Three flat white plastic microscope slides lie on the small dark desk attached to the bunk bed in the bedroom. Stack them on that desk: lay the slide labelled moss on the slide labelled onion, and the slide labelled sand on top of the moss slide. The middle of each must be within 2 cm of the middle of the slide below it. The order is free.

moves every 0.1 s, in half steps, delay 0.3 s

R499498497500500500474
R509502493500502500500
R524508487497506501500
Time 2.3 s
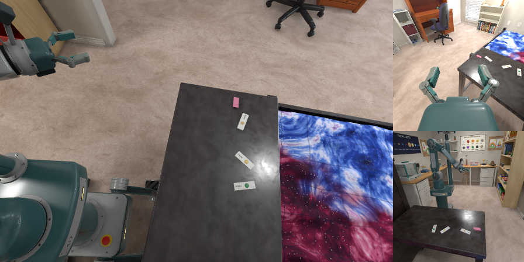C566 R442586338581519556557498418070

R549518477495512502500
R575530467492518506500
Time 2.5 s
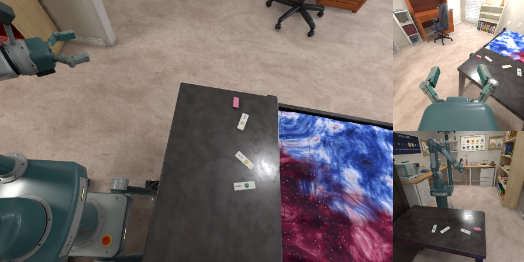C566 R443586337581519555557498418058

R591538460490518509500
R592540456490518509500
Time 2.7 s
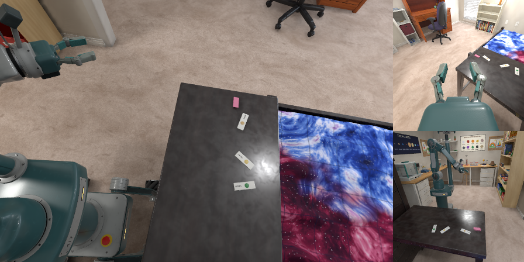C566 R448588335583521552553497415044

R590540456492518512500
R592540456493516513500
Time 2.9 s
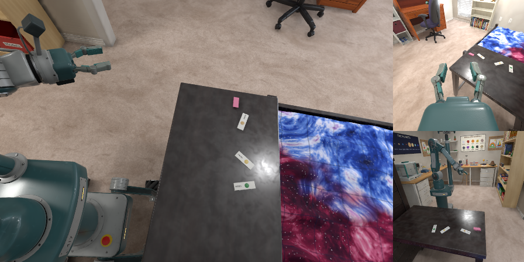C566 R458593331586525545548495412044

R590540456493516513500
R591542454493516513500
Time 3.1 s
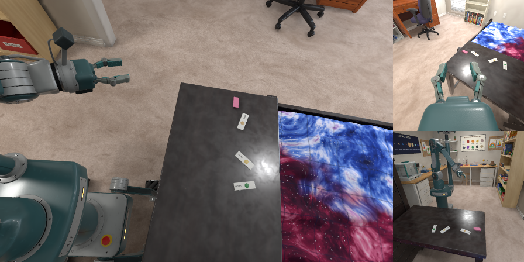C566 R468598326587530538542494409044

R588542455495516513500
R584542454497514516500
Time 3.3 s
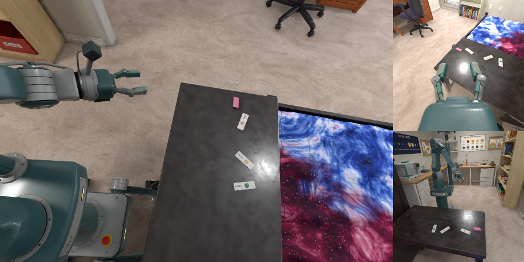C566 R478602322588535532537494407044

R586544450497514516500
R584544449497512514500
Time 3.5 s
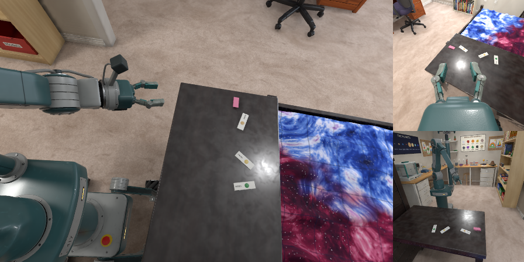C566 R488607317588540527532494405044

R582546449499512515500
R578546447499512515500
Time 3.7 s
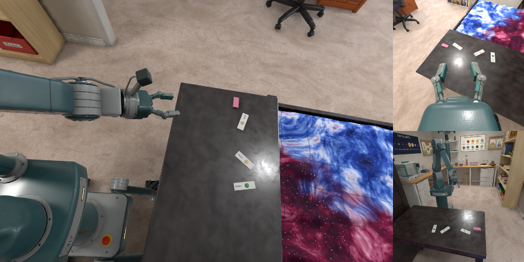C566 R498612311586546522527494404044

R577546445499510515500
R577548445499508515500
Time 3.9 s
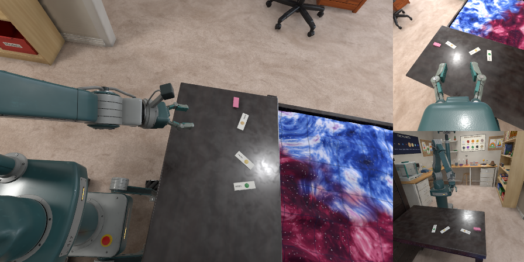C566 R507618306584551518523495403044

R575550444499508515500
R571552443501508515500
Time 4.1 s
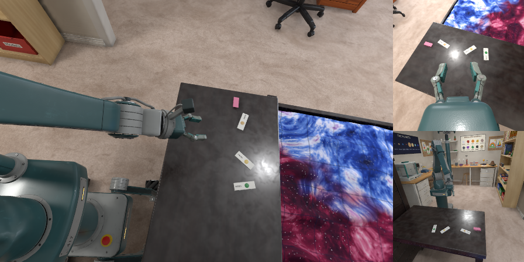C566 R516624300582556514520496402044

R568554439501508515500
R566556439499508515500
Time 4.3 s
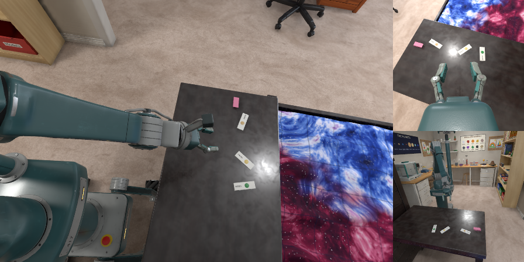C566 R524629294579560512517497402044

R565558442500506513500
R562562444502504513500
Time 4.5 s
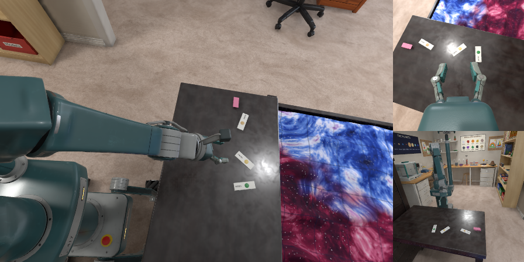C566 R532636287575565510514498401044

R554562449502504513500
R544560459500504511500
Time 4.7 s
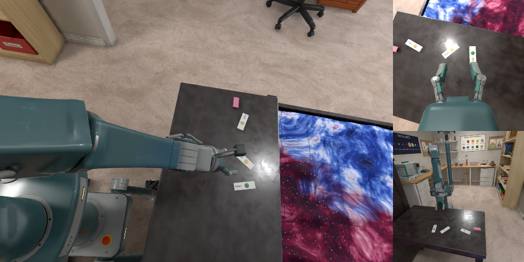C566 R540643281572569508512499401044

R529548472499502508500
R516532485499502504500
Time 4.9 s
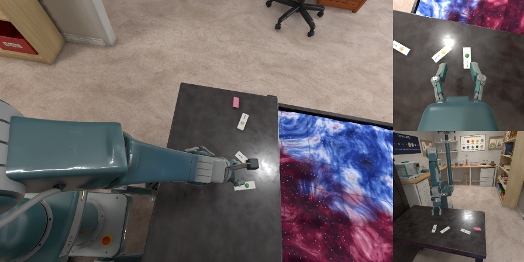C566 R546650275568573507511500401044

R506516494
R499504497
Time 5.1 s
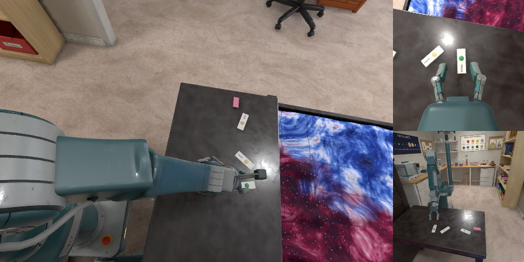C566 R550656272566575507510500400044

hold
hold
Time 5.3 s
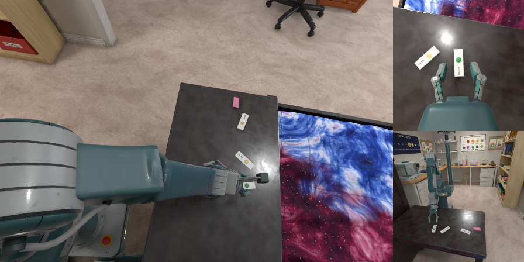C566 R551659271565576506509500400044

hold
hold
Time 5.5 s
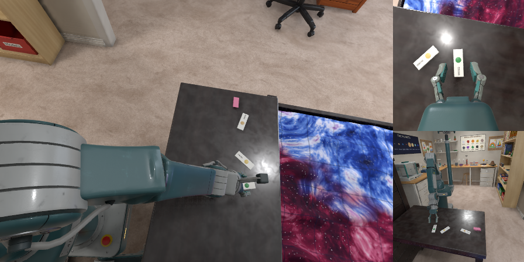C566 R551659271565575506509500400044

hold
R499494497
R497492497
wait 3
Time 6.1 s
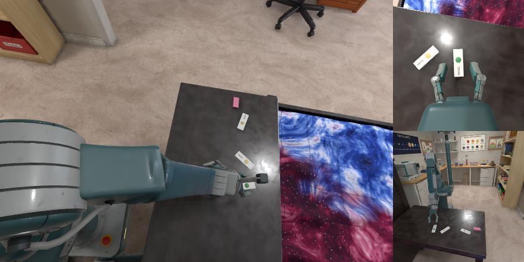C566 R551659271565575506509500400044

R504518499
R510538501
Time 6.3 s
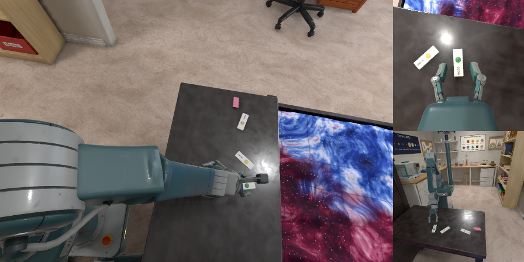C566 R550658271565575506509500400044

R514548503
R512544502
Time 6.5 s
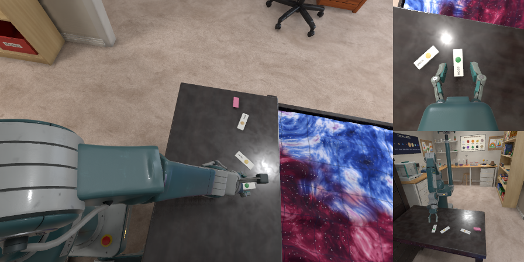C566 R551660271565575506509500400044

R507532498
R503518499
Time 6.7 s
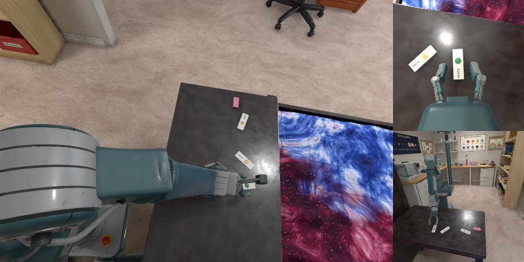C566 R553666271565576506509500400044

hold
hold
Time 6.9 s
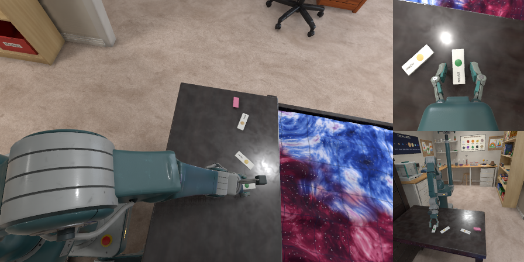C566 R554670271565576506509500400044

R499496497
hold
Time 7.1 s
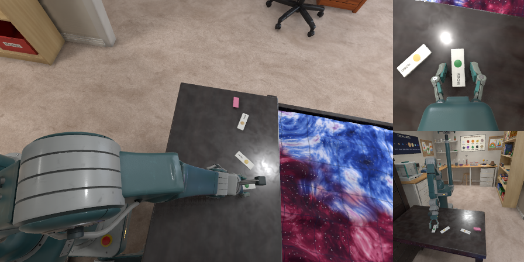C566 R554671272565575506509500400044

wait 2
R498496499502500501460
R498496499502500501460
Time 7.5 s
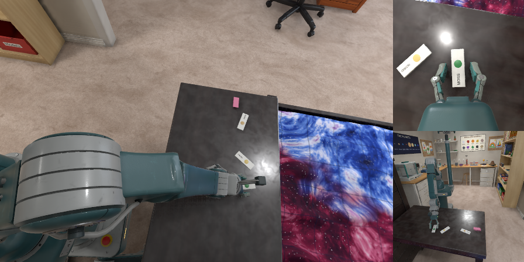C566 R554671271565575506509500400044

R499496497500500500460
R499498497500500500467
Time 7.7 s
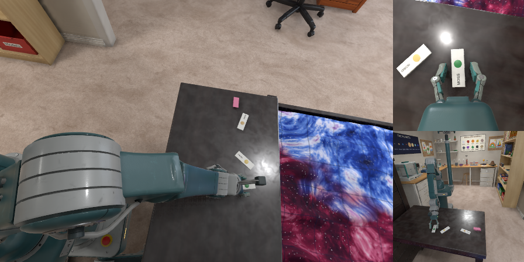C566 R554671271565576506509500400043

hold
R498498499
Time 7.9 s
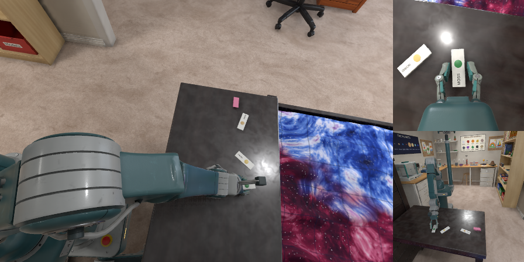C566 R554671271565576506509500400025

R498490499
R498478499499500497500
